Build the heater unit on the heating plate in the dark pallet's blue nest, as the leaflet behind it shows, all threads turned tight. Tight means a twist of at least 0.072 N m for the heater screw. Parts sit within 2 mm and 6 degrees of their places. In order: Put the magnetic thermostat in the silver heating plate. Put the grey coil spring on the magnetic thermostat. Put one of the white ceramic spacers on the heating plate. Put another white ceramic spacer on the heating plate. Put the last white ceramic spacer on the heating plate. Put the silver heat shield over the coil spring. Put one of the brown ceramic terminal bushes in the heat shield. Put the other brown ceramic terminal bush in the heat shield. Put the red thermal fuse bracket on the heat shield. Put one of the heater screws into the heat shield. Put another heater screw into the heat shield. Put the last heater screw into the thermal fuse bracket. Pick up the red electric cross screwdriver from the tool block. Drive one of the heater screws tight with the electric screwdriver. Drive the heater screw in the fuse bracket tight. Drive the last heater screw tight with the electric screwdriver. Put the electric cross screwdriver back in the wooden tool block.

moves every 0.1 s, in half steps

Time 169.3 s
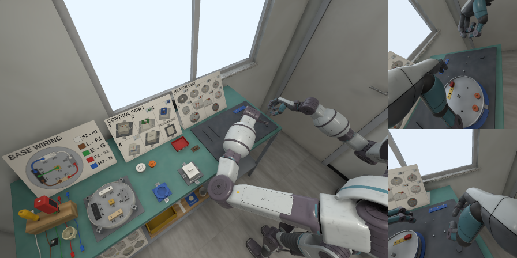C551 R643726476437577496495500600005t524540633i526577636m509554593e771721389 L597733447500600500475500403119t521541632i530343633m506342634e539694319

hold
hold
hold
L498520500
L498540500
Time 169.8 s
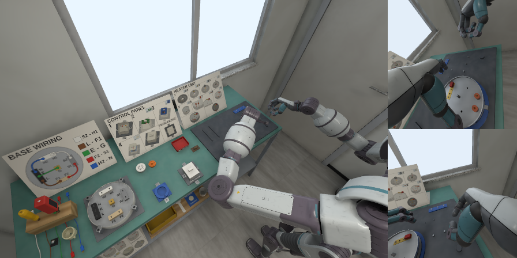C551 R643726476437577496495500600005t524540633i526577636m509554593e771721389 L597734447500600500476500403119t521541632i530343633m506342634e540695319

L500550500
L500542500
L500536500
L500530500
L500518498
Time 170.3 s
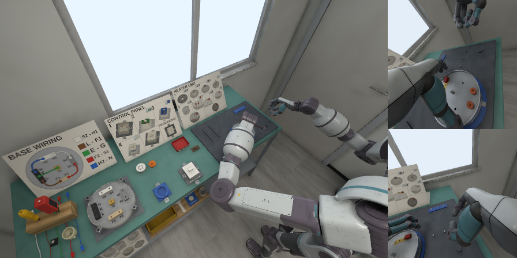C551 R644726476437577496494500600005t524540633i526577636m509554593e771721389 L597745447500600500476500403119t521541632i530343633m506342634e542699317

hold
hold
hold
Lt500499501i500501501m499502502
Lt500496506i500504505m499505505
Lt500492508i500507507m500508507
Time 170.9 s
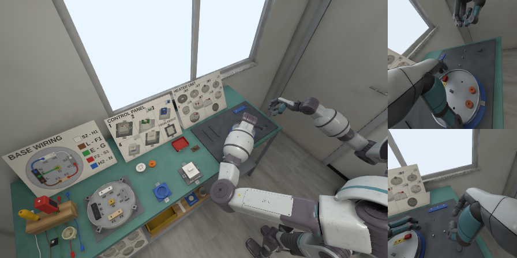C551 R644726476437577496494500600005t524540633i526577636m509554593e771721389 L597746446500600500476500403119t521538636i530346636m506345637e542700317

Lt500489509i500510509m500510509
Lt500489507i500511509m500511509
Lt501494505i500506505m500505504
Lt501504498i500503501
Lt500504496i500504501m500501499
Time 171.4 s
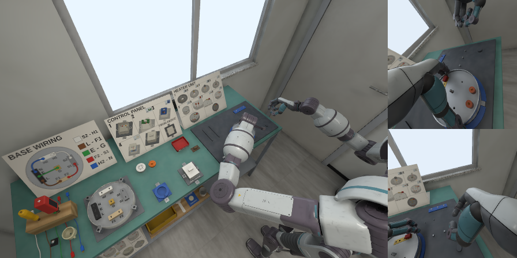C551 R644726476437577496494500600005t524540633i526577636m509554593e771721389 L597745446500600500476500403119t522533642i530354644m506355645e542700317

Lt499501497i500505502m500502500
Lt500499499
Lt502498502i500506503m500503502
Lt504498502i500506503m500503502
Lm500503502
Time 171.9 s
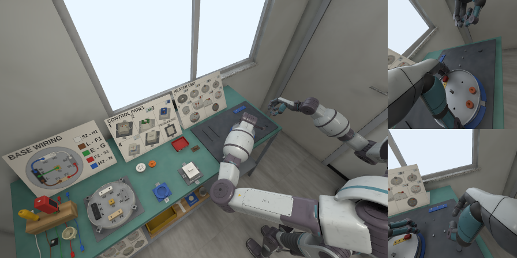C551 R643726476437577496494500600005t524540633i526577636m509554593e771721389 L597745446500600500476500403119t521531642i530356645m506357647e542700317

L500502500t501499500i500506503
L500500502t500499500
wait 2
L500502502
Lt498499500
hold
L500502500
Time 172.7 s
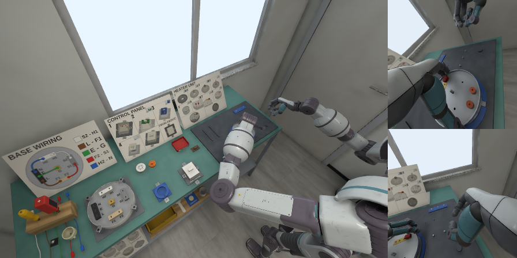C551 R644726476437577496494500600005t524540633i526577636m509554593e771721389 L597745447500600500476500403119t520531642i530356645m506357647e542699317

hold
L500502500
Li500504502m501501500
Lt499500500i500501501m500501500
Lt500501500i500500499m500499500
Lt500501499i500500499
Lt500501499i500499499m500499499
Lt500502499
Lt500505497i500497498m500497497
Lt500507493i500492493m500491492
Lt501508491i500490490m500490491
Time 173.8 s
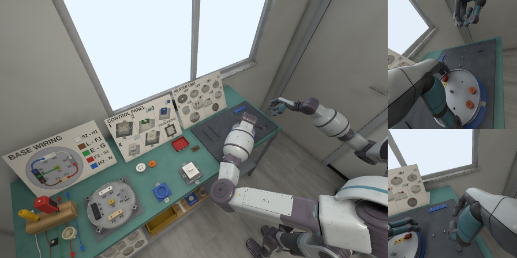C551 R644726476437577496494500600005t524540633i526577636m509554593e771721389 L597746447500600500476500403119t520537638i530351641m506352643e542700317

Lt501506493i500492492m500491491
Lt501503497m500495495
Lt501501500
hold
hold
R478504513500496494500 L500476500
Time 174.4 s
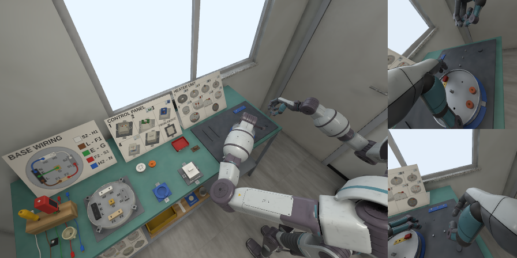C551 R643726476437577496494500600005t524540633i526577636m509554593e771721389 L597745447500600500476500403119t521542632i530343633m506343634e542700317

R453508527500492486500 L498452500500498498500
R427508542503488476500 L484430498500492496500
R413514550503484470500 L466434489496486490500e474472489
R405512554505482468500 L444446483497470480500
R405512554507482468500 L429468476497456472500
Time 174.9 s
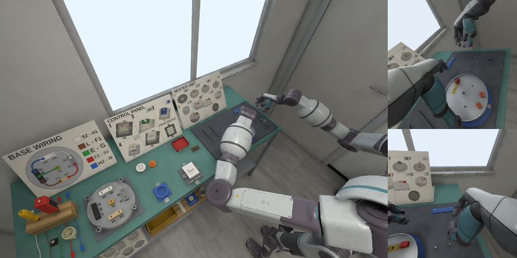C551 R624729488457590491481501598005t524540633i526577636m509554593e751717408 L590730444510599500491501400119t521542632i530343633m506343634e538695315

R405516550507484468500 L419490468499448466500
R405514550509484468500 L413492466503446466500
R407522548511482468500 L411494466505446466500
R413536546513482466500 L413496464509446468500
R427552536513482468500 L415498464513446468500
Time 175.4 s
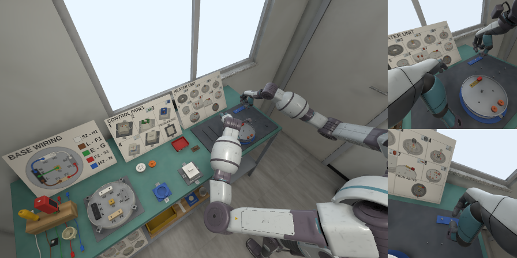C551 R602736500486599494466501594005t524540633i526577636m509554593e721710424 L569728436537592515539500408119t521542632i530343633m506343634e535701294

R443558527513484472500 L415500462515446470500e502526408
R464556517511488478500 L417498462517446472500e508526410
R476546511508492486500 L423496464519450476500
R488528506504496494500 L441498470518460482500
R498514502502498498500 L459502479514472488500
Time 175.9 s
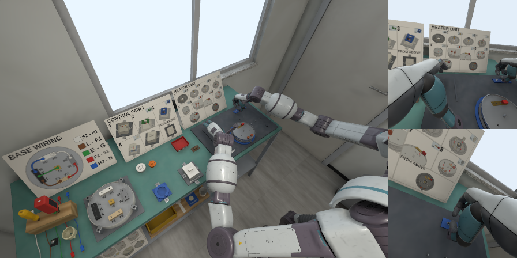C551 R595747503500600499458501591005t524540633i526577636m509554593e707707426 L550727429543578545573500432119t521542632i530343633m506343634e538707273

L480502491508484494500
L494500500
hold
hold
R502516498
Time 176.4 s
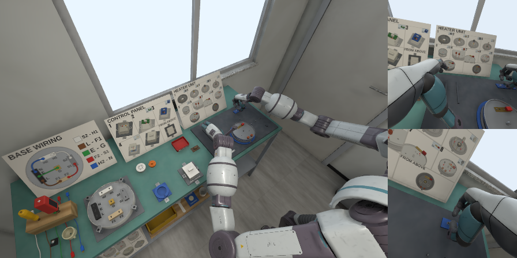C551 R595747504500600499458501591005t524540633i526577636m509554593e708707426 L548727428542576549576500435119t521542632i530343633m506343634e540710270

R502530498
R502536498
R500526500 L500500500
R500512500
R500504500
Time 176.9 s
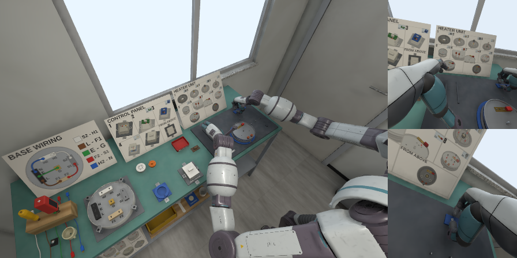C551 R595754503500600499458501591005t524540633i526577636m509554593e708709424 L548727428542577549576500435119t521542632i530343633m506343634e540710270

hold
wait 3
Rt500504500i500496500
Rt500505500i501494500
hold
Rt500503500i501494499
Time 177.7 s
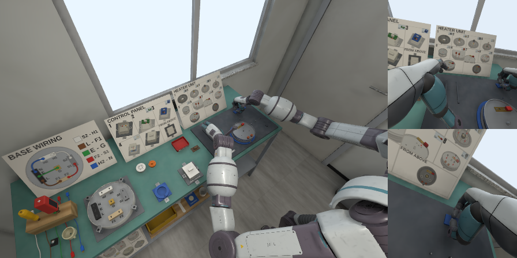C551 R595754503500600499458501591000t524544633i527571636m509554593e708709424 L548727428542577549576500435119t521542632i530343633m506343634e540710270

Rt500503500i500495500
Rt500503500i500495500
Rt500499500i500499500
R500502500t501501498i501499498m500500498
R500496500i500499498m500500496e504494506
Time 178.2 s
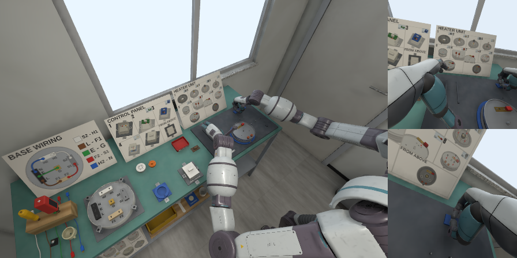C551 R595754503500600499458501591000t524545633i528567635m509554592e708709424 L548727428542577549576500435119t521542632i530343633m506343634e540710270

R500484500t500503499i500498499
R500466502m500500496
R500450500m500500497
R498440482m500500497
R497440452
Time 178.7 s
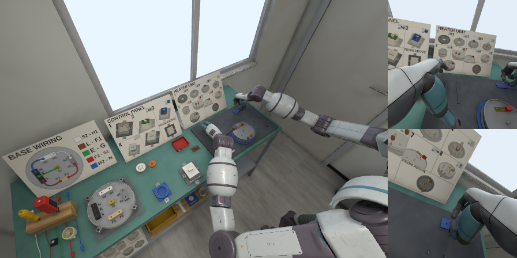C551 R595743501500600500458500591000t524545633i527567635m509554586e709706426 L548727428542577549576500435119t521542632i530343633m506343634e540710270

R496456420
R497478398
R495496386e519528476
R495500384e517528476
R493500384e511528474
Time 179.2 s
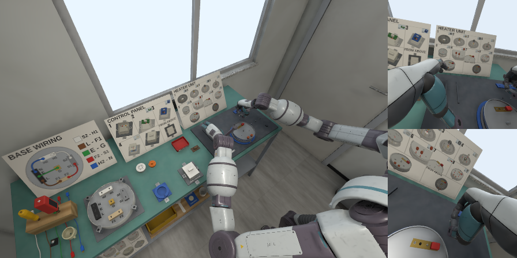C551 R594738475499600500458499591000t524545633i527567635m509554586e714712422 L548727428542576549576500435119t521542632i530343633m506343634e540710270

R493502384e505530470
R493502384e501528470
R495500382
R495504388
R495508398
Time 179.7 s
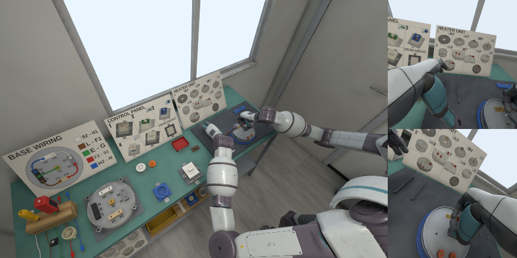C551 R593738446499600500458499591000t524545633i527567635m509554586e715720414 L548727428542577549576500435119t521542632i530343633m506343634e540710270

R494520422
R497532456
R500532482
R500518496
hold
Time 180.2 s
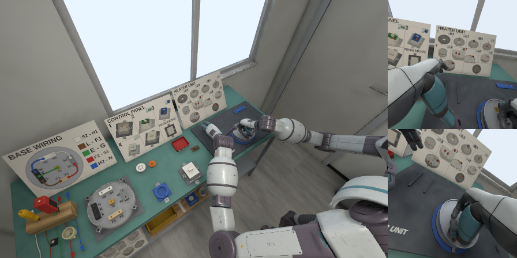C551 R593744438500600500458500591000t524545633i527567635m509554586e715724409 L548727428542577549576500435119t521542632i530343633m506343634e540710270

hold
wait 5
R502500500
R504504500
R504506502
R502506502
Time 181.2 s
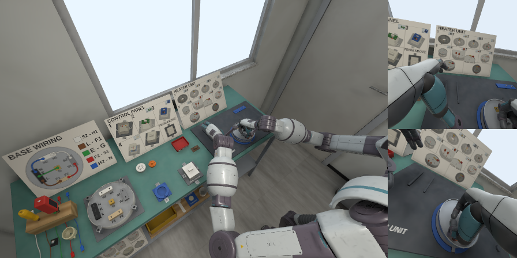C551 R593744438500600500458500591000t524545633i527567635m509554586e715724409 L548727428542577549576500435119t521542632i530343633m506343634e540710270

R502506500
R500506500e504498504
R500506500
R500504500
hold
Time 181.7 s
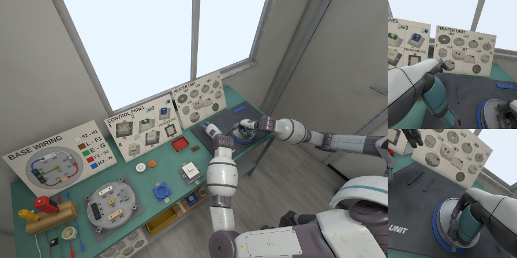C551 R593746438500600500458500591000t524545633i527567635m509554586e716724409 L548727428542577549576500435119t521542632i530343633m506343634e540710270

R500502500
hold
hold
hold
Rt500501500i500499500
Rt500501500i500499500
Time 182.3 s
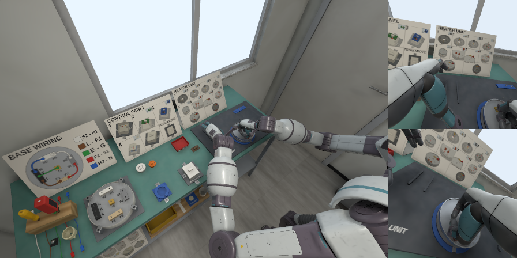C551 R593746438500600500458500591000t524546633i527568636m509554586e716724409 L548727428542577549576500435119t521542632i530343633m506343634e540710270

Rt500499500i500501500
hold
Rt500498500i500502500
Rt500497500i499505500m500500502
Rt500494500i499508500m500500504
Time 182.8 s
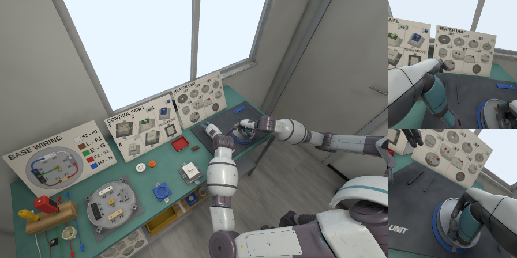C551 R593746438500600500458500591000t524544633i527570636m509554586e716724409 L548727428542577549576500435119t521542632i530343633m506343634e540710270

Rm500500505
Rt500498500m500500504
Rm499500503
hold
hold
hold
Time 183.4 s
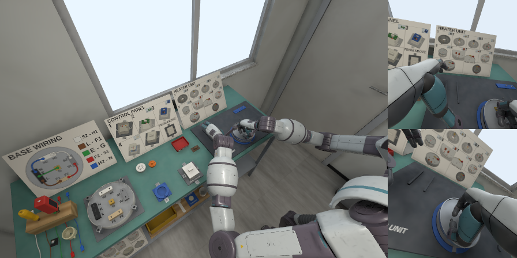C551 R593746438500600500458500591005t524540633i526577636m508554592e716724409 L548727428542577549576500435119t521542632i530343633m506343634e540710270

R500474500
R502448506
R503432532500496500500
R508440560500492500500
R512464588500490500500e515460544
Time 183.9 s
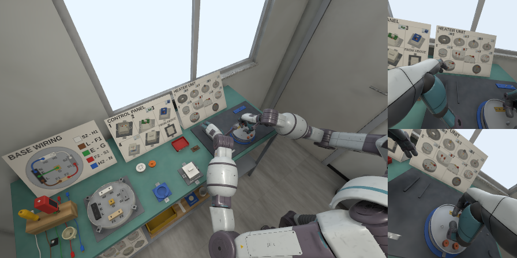C551 R594734444500600500456500590005t524540633i526577636m508554592e715720414 L548727428542576549576500435119t521542632i530343633m506343634e540710270

R513486604500488500500
R515498610500486500500
R515500610500486500500
R517500610500486500500
R515500608500486502500
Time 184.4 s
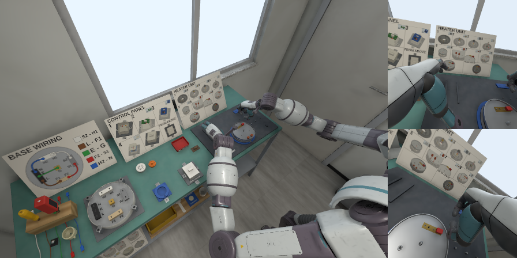C551 R598732471502600499445501584005t524540633i526577636m508554592e719711423 L548727428542577549576500435119t521542632i530343633m506343634e540710270

R515500610500486502500
R515502610502488502500
R515510608502488502500
R515524602502486502500
R514542588502486502500
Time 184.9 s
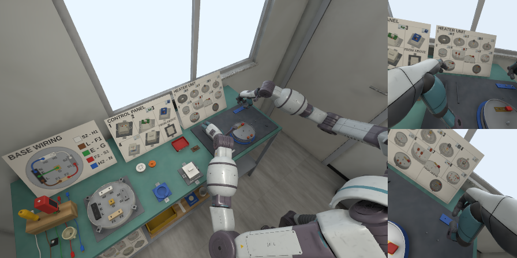C551 R601734498501600499435501576005t524540633i526577636m508554592e719703430 L548727428542577549576500435119t521542632i530343633m506343634e540710270

R512556568502488500500
R507560546500490500500
R505548530502492502500
R502530512502496502500e502500500
hold
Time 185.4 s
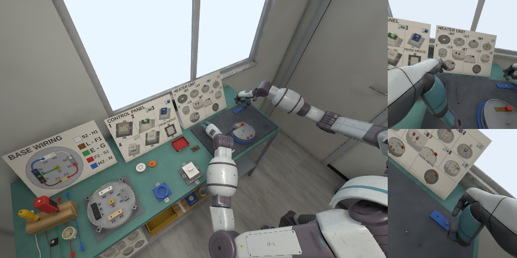C551 R603746510501600499429501571005t524540633i526577636m508554592e717702430 L548727428542577549576500435119t521542632i530343633m506343634e540710270

R500500500
hold
hold
hold
R500518500
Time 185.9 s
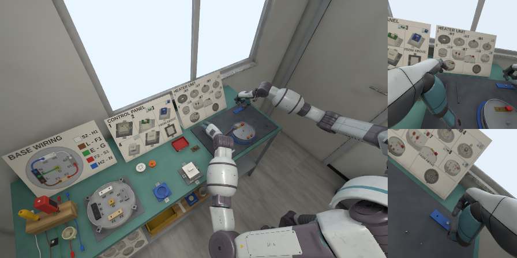C551 R603746510501600500429501571005t524540633i526577636m508554592e718702430 L548727428542577549576500435119t521542632i530343633m506343634e540710270

R500534498
R502540498
R500526500
R500514500
hold
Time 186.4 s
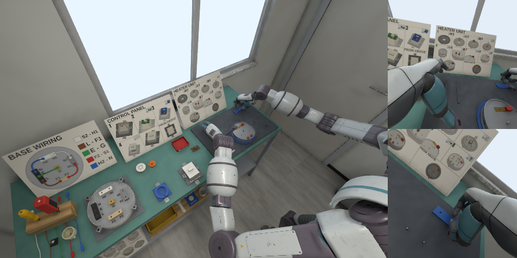C551 R603754509501600500429501571005t524540633i526577636m508554592e717704429 L548727428542577549576500435119t521542632i530343633m506343634e540710270

hold
hold
Rt500504500i500496500
Rt501505500i501495500
Ri501494500
Rt500504500i501494500
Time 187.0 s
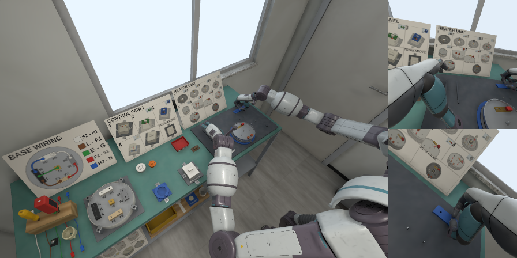C551 R603754509501600500430501571000t524544633i527572636m508554592e717704429 L548727428542577549576500435119t521542632i530343633m506343634e540710270

Ri501494500
Rt500503500i501495500
Rt500500499i500499499
Rt501501498i500498498m500500498
R500496500m501500496
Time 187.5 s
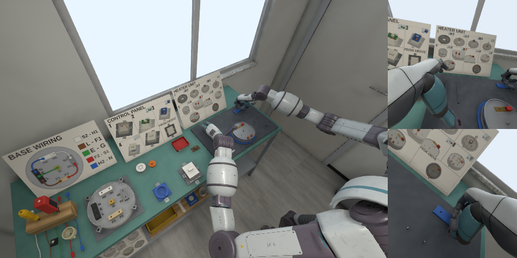C551 R603754509501600500430501571000t524545633i528568636m508554592e717704429 L548727428542577549576500435119t521542632i530343633m506343634e540710270

R500484500t500503499i500497499
R500468500m500500496
R500454500
R498442488m500501498
R501436464
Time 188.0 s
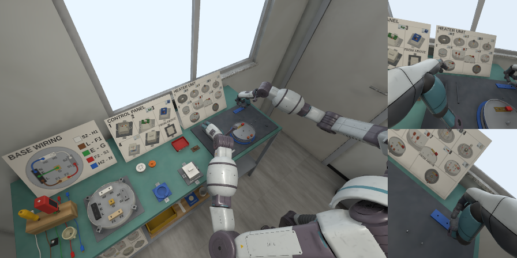C551 R603745509501600500430501571000t524545634i527567636m509554587e718702430 L548727428542577549576500435119t521542632i530343633m506343634e540710270

R504448436
R508472410
R509492394
R509500388e543522477
R507500388
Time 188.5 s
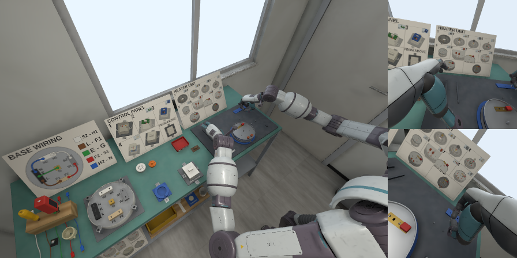C551 R605738486500600501430500571000t524545634i527567636m509555586e728706426 L548727428542576549576500435119t521542632i530343633m506343634e540710270

R509502388
R509504388496498500500
R507500390
R507502396
R506508404
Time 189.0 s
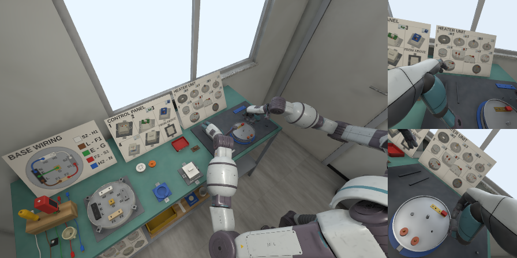C551 R607738459500600500429500571000t524545634i527567636m509555586e736712419 L548727428542576549576500435119t521542632i530343633m506343634e540710270

R506520428
R503532460
R500532484
hold
hold
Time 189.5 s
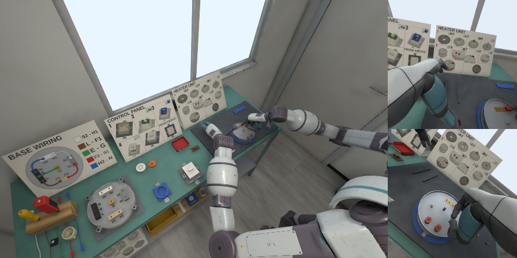C551 R608743449500600499429501571000t524545634i527567636m509555586e738716415 L548727428542577549576500435119t521542632i530343633m506343634e540710270

hold
hold
R500504502496500498500
R498508504488500496500e490492512
R498510504486500496500
hold
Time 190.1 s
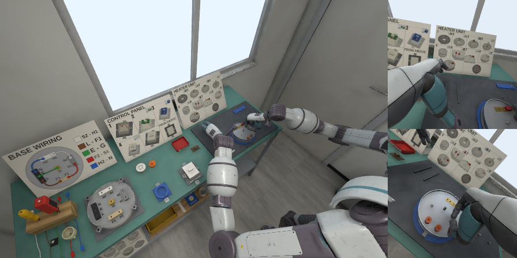C551 R608744449503600493429507570000t524545634i527567636m509555586e736715416 L548727428542577549576500435119t521542632i530343633m506343634e540710270

R500506500
hold
R500506498
R500504500
R500506500
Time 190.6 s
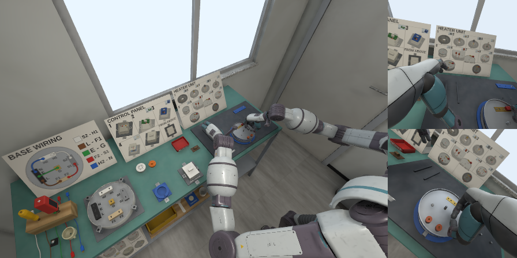C551 R608746449503600492429508570000t524545634i527567636m509555586e736715416 L548727428542577549576500435119t521542632i530343633m506343634e540710270

R500502502
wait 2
Rt500502499i500499500
Rt500500499i500499500
Rt500499500i500501500
hold
Rt500498500i500502500
Rt500496500i499506500m500500503
